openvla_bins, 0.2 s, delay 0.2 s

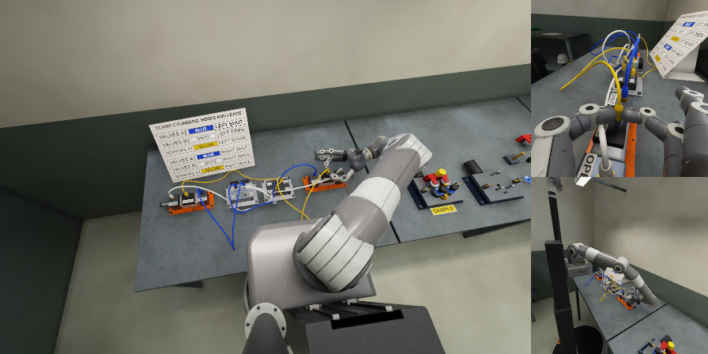R 291 -24 1018, -91 41 8, -34 -83 44, 5, tips 0 -17 158, 30 95 176, 0 12 160, -30 102 174. Base. Head -7 62. Camera 982, 0 -47 -88

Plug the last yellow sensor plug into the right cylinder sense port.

130 128 129 128 128 128 0 128 128 128 128 128 128 128 128 128 128 128 128 128 128 128 128 128
